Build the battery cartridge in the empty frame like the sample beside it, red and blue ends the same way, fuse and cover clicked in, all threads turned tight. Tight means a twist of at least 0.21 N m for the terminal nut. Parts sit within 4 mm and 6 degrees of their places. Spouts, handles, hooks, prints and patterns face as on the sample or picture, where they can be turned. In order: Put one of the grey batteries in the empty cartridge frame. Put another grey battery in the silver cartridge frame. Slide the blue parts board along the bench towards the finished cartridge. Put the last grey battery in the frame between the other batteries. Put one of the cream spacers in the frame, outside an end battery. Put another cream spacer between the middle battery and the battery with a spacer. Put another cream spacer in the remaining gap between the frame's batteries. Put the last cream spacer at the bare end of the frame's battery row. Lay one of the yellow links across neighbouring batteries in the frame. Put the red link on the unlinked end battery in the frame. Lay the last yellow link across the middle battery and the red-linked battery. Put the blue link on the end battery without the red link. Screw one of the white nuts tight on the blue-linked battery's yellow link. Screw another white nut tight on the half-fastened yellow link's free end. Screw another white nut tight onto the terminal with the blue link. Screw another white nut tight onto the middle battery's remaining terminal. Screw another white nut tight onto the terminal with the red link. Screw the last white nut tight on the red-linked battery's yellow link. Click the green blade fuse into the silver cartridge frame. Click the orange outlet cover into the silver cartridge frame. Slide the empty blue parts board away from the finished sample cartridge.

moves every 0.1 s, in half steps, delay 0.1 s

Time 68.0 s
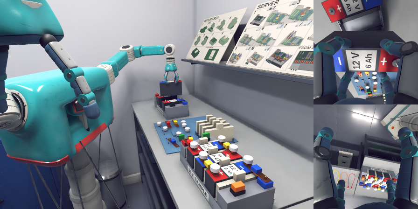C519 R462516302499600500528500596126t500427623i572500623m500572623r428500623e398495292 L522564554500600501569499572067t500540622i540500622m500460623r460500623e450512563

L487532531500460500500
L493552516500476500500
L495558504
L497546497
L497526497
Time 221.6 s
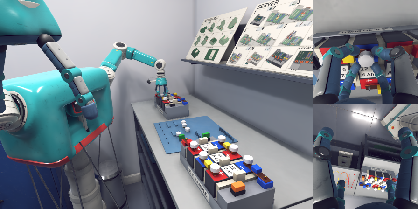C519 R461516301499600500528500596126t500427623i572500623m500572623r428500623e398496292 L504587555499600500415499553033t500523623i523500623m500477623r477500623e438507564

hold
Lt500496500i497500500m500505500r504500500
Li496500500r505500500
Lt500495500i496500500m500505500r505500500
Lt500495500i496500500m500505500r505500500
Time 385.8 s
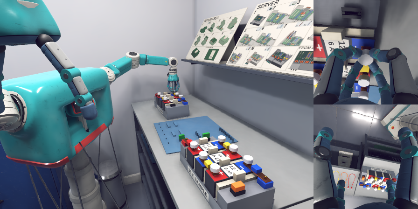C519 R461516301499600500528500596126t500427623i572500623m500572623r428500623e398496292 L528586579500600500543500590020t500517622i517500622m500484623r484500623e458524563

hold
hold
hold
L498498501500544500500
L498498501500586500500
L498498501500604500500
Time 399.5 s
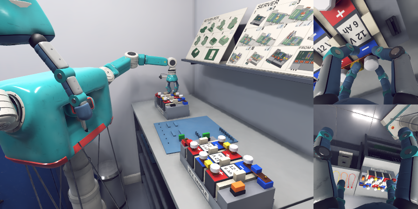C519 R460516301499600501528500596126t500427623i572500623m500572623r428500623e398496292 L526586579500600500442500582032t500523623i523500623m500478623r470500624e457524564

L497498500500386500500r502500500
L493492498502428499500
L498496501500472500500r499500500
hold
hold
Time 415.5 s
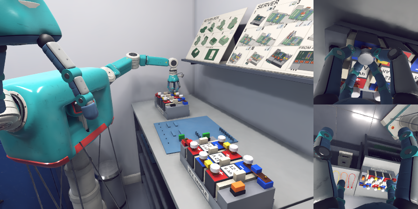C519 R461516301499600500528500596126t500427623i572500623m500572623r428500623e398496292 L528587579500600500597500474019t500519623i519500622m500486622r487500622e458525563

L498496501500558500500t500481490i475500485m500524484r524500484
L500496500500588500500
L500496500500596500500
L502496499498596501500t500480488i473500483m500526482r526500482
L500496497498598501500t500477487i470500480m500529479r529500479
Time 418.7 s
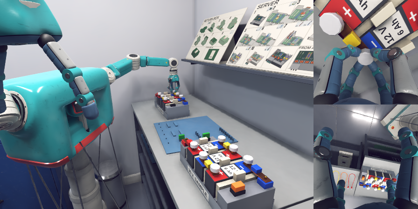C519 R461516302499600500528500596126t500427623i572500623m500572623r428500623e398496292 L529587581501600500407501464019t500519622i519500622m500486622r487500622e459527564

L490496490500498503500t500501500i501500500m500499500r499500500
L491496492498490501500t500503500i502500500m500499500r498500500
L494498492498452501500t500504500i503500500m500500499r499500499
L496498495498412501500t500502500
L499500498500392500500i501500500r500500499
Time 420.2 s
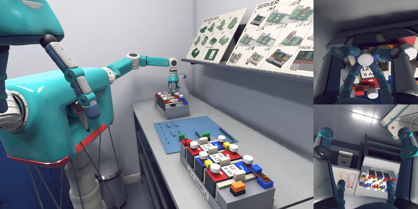C519 R462516302498600500528500596126t500427623i572500623m500572623r428500623e398496292 L528587580499600500585501447025t500521622i521500622m500482622r482500622e458526564

L497496500500474500500
Lm500499500
L498498501
hold
Li500500499
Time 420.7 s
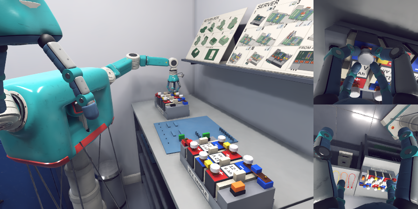C519 R461516301499600500528500596126t500427623i572500623m500572623r428500623e398496292 L528587579500600500597500475029t500522622i521500623m500479622r480500622e458525564

hold
hold
L497498500t500499500
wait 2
Lt500501501i498500501m500502501r502500501
hold
Li497500501m500503501r503500501
Li501500500m500504500r504500500
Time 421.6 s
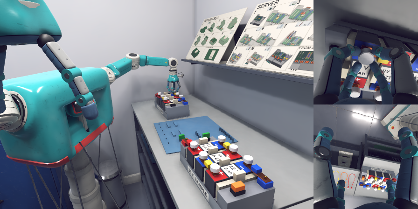C519 R461516301499600500528500596126t500427623i572500623m500572623r428500623e398496292 L528587579500600500597500474029t500523623i521500623m500481623r481500623e458525564

Lm500505500r505500500
Lm500505500r505500500
Lm500505500r503500500
Lm500505500r500500499
Lt500494498i493500497m500508496r509500496
Lt500483492i478500489m500521486r523500486
Lt500479489i472500484m500527480r529500481
Lt500479489i473500484m500527480r529500480
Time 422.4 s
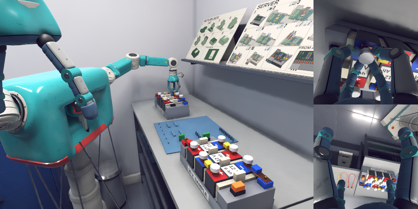C519 R461516301499600500528500596126t500427623i572500623m500572623r428500623e398496292 L528587579499600500597501474020t500521623i520500622m500488623r487500623e458525564

L501498502500506500500t500477487i470500481m500529478r531500477
L501498502500540500500t500475485i468500478m500531475r533500474
L501498502500576500500t500474484i467500477m500532473r534500472
L503498500499594498500i467500476
L502498499499598498500
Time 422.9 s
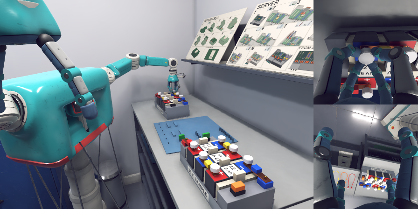C519 R461516302499600500528500596126t500427623i572500623m500572623r428500623e398496292 L527587580499600500581501442019t500521622i519500622m500488622r488500622e458526564

L502496496499598498500
L502496496500598500500
L502496493500600500500
L501496492498600501500
L500496490498600501500
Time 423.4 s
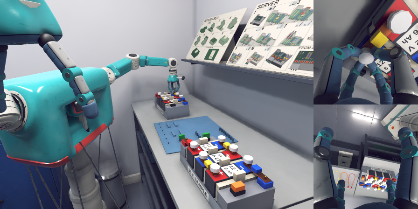C519 R461516302499600500528500596126t500427623i572500623m500572623r428500623e398496292 L528587581500600501506501400019t500520622i520500622m500488622r488500622e458526564

L498496488498600501500
L496496488498600501500
L496496488498600501500
L494496489497600503500
L491496489497594503500
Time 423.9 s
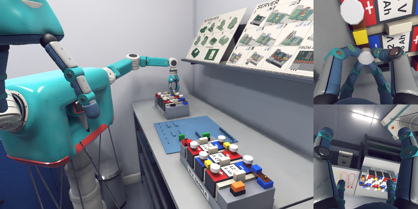C519 R462516302499600500528500596126t500427623i572500623m500572623r428500623e398496292 L529587581501600501426501432019t500520622i519500622m500488622r488500622e458526564

L490496490498560501500
L490496490500524503500
hold
hold
L496494498500500500500
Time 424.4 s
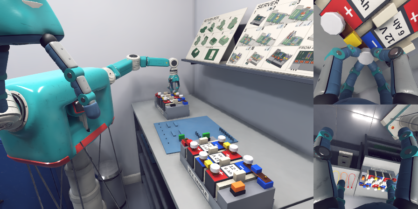C519 R462516302498600500528500596126t500427623i572500623m500572623r428500623e398496292 L529587580501600501408501462019t500520622i519500622m500488622r488500622e458527564

hold
hold
hold
L497496500500500500500
hold
Li466499476m501532475r534499472
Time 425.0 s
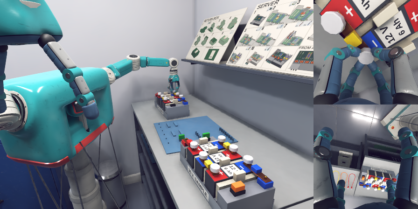C519 R461516301499600500528500596126t500427623i572500623m500572623r428500623e398496292 L529587581501600501408501461019t500520622i519500622m500488622r488500622e459528564

hold
hold
L497498500
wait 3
L492496496498502501500t500485493i479499489m500519488r521499487
L487496490t500499499i498500499m500502499r502500499
Lt500502500i501500500m500499500r499500500
L488498492498492504500t500503500i502500500m500499499r498500499
L491498495498454501500t500503500i502500500m500500499r499500499
L495500497498414501500t500501500m500503498
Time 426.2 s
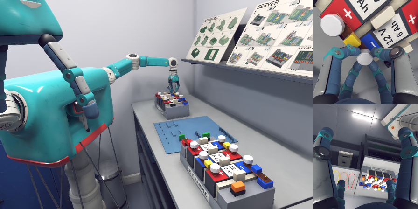C519 R461516302499600500528500596126t500427623i572500623m500572623r428500623e398496292 L528587580500600501408500460026t500522622i521500622m500482624r484500623e458527564

L496500498498392501500t500498500m500505498
L497500500500386500500m500506497
L497498500500386500500i501500500m500507497r501500500
L499496498500386500500m500507497
L499496498500386500500
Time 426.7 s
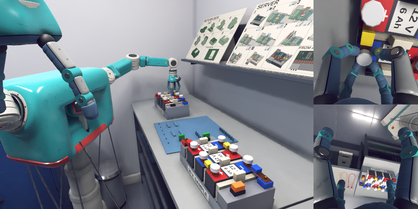C519 R461516301499600500528500596126t500427623i572500623m500572623r428500623e398496292 L528587580500600500477500403026t500521622i523500622m500482623r484500622e458527564

L503498497502386499500m500506498
L511498501502386496500i494500498
L519498505502384496500i488500497m500499501
L519500510500382497500t500503501i485500497m500496502r499500500
L504500502502390499500i494500499m500495501r498500500
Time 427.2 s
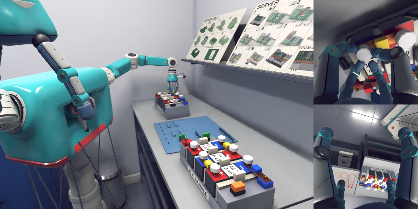C519 R461516301499600500528500596126t500427623i572500623m500572623r428500623e398496292 L527587579499600500571501430020t500521622i526500622m500487621r484500622e458526564

L497496500502430499500i498500500
hold
hold
Lt500499500
L497498500500500500500t500497501i499500502m500502501r503500501
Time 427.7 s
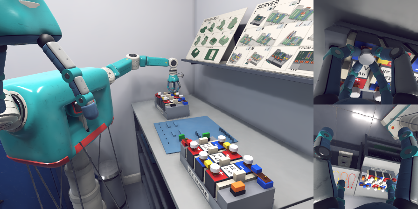C519 R461516301499600500528500596126t500427623i572500623m500572623r428500623e398496292 L528587579500600500597500474026t500522623i521500622m500483622r482500623e458526564

Lt500501501i498500502m500503501r504500501
L498498501t500501500i497500501
Li495500500m500505500r500500499
Li500500499m500505500r500500499
Lt500498499i497500499m500502499r504500498
Lt500488495i483500492m500515491r519500491
Lt500478489i470500481m500528479r531500480
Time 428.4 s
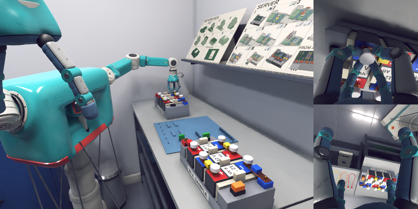C519 R461516301499600500528500596126t500427623i572500623m500572623r428500623e398496292 L528587579500600500597500474024t500523623i520500623m500486624r483500623e458526564

L500498500500506500500t500473484i463500472m500535470r537500470
L500498500500538500500m500534472r536500471
L500496500500576500500i465500473m500533473
L500496500500594500500
L500496497500594500500t500474484
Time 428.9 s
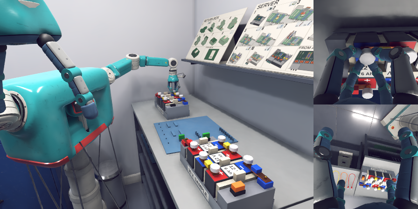C519 R461516302499600500528500596126t500427623i572500623m500572623r428500623e398496292 L528587580500600500581501442019t500521622i517500622m500488622r486500623e458526564

L499496496500572500500
L499496496498548501500
L498496494498538501500
L499496498502488499500
Lm500532474
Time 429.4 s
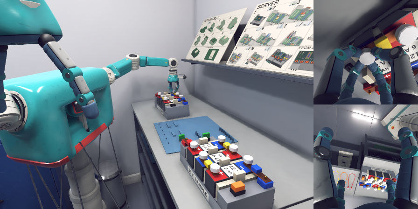C519 R461516302499600500528500596126t500427623i572500623m500572623r428500623e398496292 L528587580500600501544501410019t500521622i517500623m500488622r486500622e458527564

hold
L499496498
hold
L499496498500496500500
L499496498500488500500
L499496498500480500500
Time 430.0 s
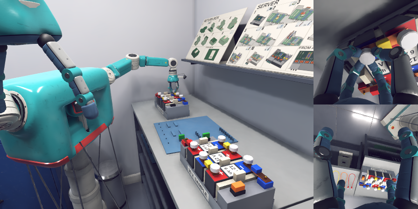C519 R461516302499600500528500596126t500427623i572500623m500572623r428500623e398496292 L528587580500600501556501417019t500521622i518500623m500488622r486500622e457526564

L499496498500478500500
L500498500500502500500m501531475
hold
hold
hold
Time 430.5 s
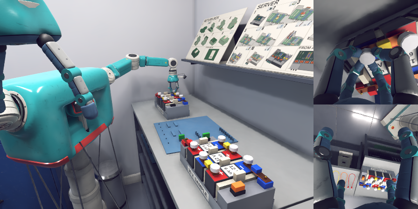C519 R461516301499600500528500596126t500427623i572500623m500572623r428500623e398496292 L528587580500600501559501419019t500521622i517500623m500488622r486500622e458526564

hold
L499496498500514500500
L499496498500526500500
L499498498500532500500
L499498498500532500500m501531476
L499498498500526500500
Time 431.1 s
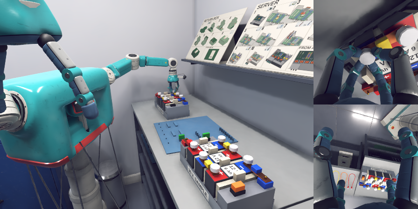C519 R461516302499600500528500596126t500427623i572500623m500572623r428500623e398496292 L528587580501600501545500411019t500521622i517500623m500488622r486500622e457526564

L500498500500500500500
Li464500472m501530476
Lm501530476
Lm501530476
Lm501530476
Li466500474m501529478r534500473
Lt500487494i481500490m501515491r519500490
L500498497t500501500i499500500m500501500r501500500
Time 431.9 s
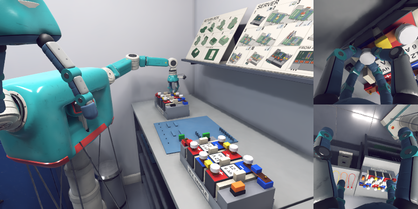C519 R461516301499600500528500596126t500427623i572500623m500572623r428500623e398496292 L528587580501600501543500410019t500521622i517500623m500488622r486500622e457527564

L502496496t500502500i501500500m500499500r499500500
L505494493500498500500t500503500i502500500m500498500r498500500
L505492493500478500500t500503500i502500499m500498499r498500499
L503492495499446498500
L502496496499422498500t500504501
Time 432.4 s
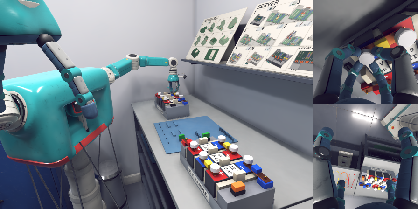C519 R461516302499600500528500596126t500427623i572500623m500572623r428500623e398496292 L528586580500600501553501415027t500524622i520500623m500483623r482500623e458527564

L499496498500414500500t500499500i501500500
L499498498500414500500t500497500m500503498
L500498500499416498500
L500498500499436498500m500503498
L498498501500470500500m500504498
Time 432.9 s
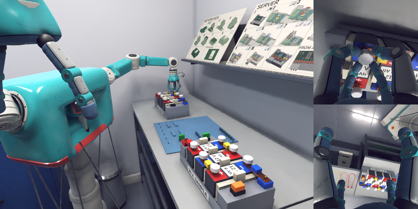C519 R461516301499600500528500596126t500427623i572500623m500572623r428500623e398496292 L529586579501600500597499475027t500522622i521500622m500482622r482500623e458526564

hold
Lm500504499
Lt500501501i501500501m500501500r499500500
Lt500497501i497500501m500498501
Lm500497501
Lt500495500i495500500
Lt500495500i494500500
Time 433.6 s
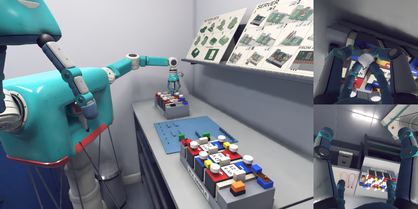C519 R461516301499600500528500596126t500427623i572500623m500572623r428500623e398496292 L529586579501600501598500481025t500520623i519500624m500481623r481500623e458526564

Lt500495500i499500500
Lt500495497i491500496m500508497r507500497
Lt500488493i481500489m500518491r517500491
Lt500481488i471500481m500527484r527500484
Lt500481488i471500481m500526484
Lt500482490i473500483m500524486r524500486
L497496500500508500500r523500486
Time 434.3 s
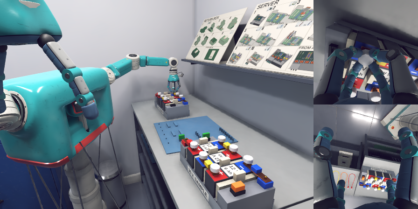C519 R461516301499600500528500596126t500427623i572500623m500572623r428500623e398496292 L529586579501600501598500481019t500516622i516500623m500484622r484500621e458526564

L497496500500520500500
L497496500500530500500t500481488i472500481m500525484r525500484
L497496500500532500500t500479487i469500478m500528481r528500482
L497496500500528500500t500476484i466500474m500531478r531500478
L497496500500520500500t500475483i465500472m500532476r532500476
